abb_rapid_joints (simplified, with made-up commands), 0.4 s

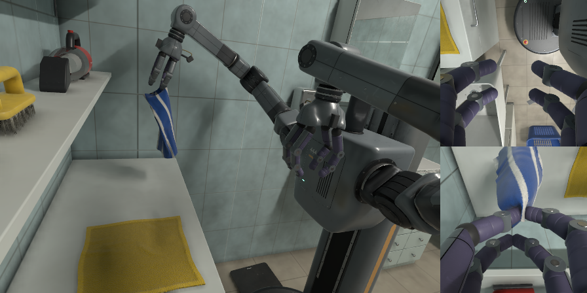R joints -18 118 45 75 -70 99 95, 599 -462 1300, 35 0 -94, 0 100 0, 0, tips 22 3 173, 22 22 174, -22 4 177, -22 -8 177. L joints 139 54 -90 128 -44 102 -105, 260 90 1188, 4 0 -100, -100 8 -4, 46, tips 22 32 176, 22 -32 176, -22 -32 176, -22 33 176. Torso joints 555. Camera 690 588 1445, -32 -88 -35, -95 30 11
T_ROB_R: MoveAbsJ [-17.6,118.0,45.0,74.6,-69.9,98.9,94.8], v10, fine, tool0;
T_ROB_R: g_MoveTo 0.0;
T_ROB_R: Set_thumb [21.6,3.4,173.4];
T_ROB_R: Set_index [22.1,22.2,173.8];
T_ROB_R: Set_middle [-22.1,4.2,176.6];
T_ROB_R: Set_ring [-22.1,-8.3,176.6];
T_ROB_L: MoveAbsJ [139.5,54.4,-89.7,128.4,-43.8,101.8,-105.4], v10, fine, tool0;
T_ROB_L: g_MoveTo 45.7;
T_ROB_L: Set_thumb [22.1,32.4,175.7];
T_ROB_L: Set_index [22.1,-32.4,176.2];
T_ROB_L: Set_middle [-22.1,-32.5,176.1];
T_ROB_L: Set_ring [-22.1,32.6,175.7];
Set_torso [555.2];

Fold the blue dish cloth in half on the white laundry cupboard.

T_ROB_R: Set_thumb [22.0,22.0,161.5];
T_ROB_R: Set_index [22.1,-7.7,160.9];
T_ROB_R: Set_middle [-22.1,-33.4,152.7];
T_ROB_R: Set_ring [-22.1,28.7,153.7];
T_ROB_L: g_MoveTo 46.1;
T_ROB_L: Set_thumb [22.1,32.9,176.4];
T_ROB_L: Set_index [22.1,-32.3,176.3];
T_ROB_L: Set_middle [-22.1,-32.8,176.3];
T_ROB_L: Set_ring [-22.1,32.8,175.6];
